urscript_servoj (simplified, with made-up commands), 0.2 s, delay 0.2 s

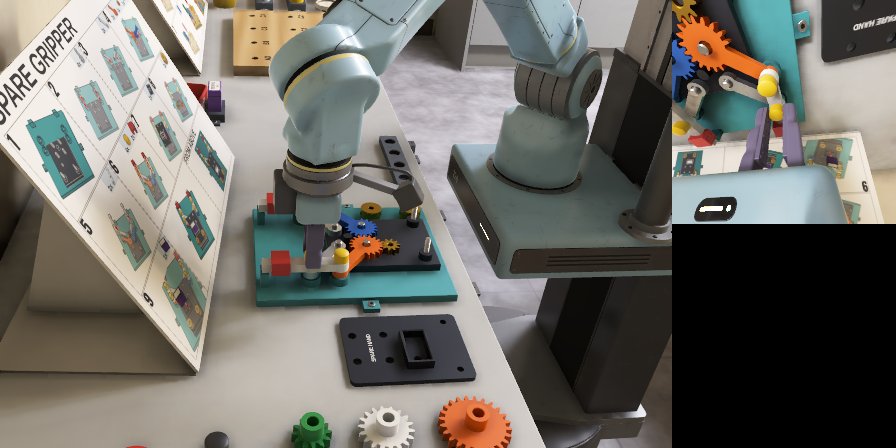R joints -41 45 7 69 -27 79 26, 505 441 903, 0 0 -100, 0 100 0, 15. Torso joints 415. Camera 583 1030 1337, -14 -82 -55, -99 12 7
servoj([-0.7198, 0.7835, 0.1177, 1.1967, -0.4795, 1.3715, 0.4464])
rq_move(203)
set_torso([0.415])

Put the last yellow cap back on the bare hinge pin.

servoj([-0.7195, 0.7837, 0.1180, 1.1995, -0.4781, 1.3674, 0.4480])
rq_move(149)
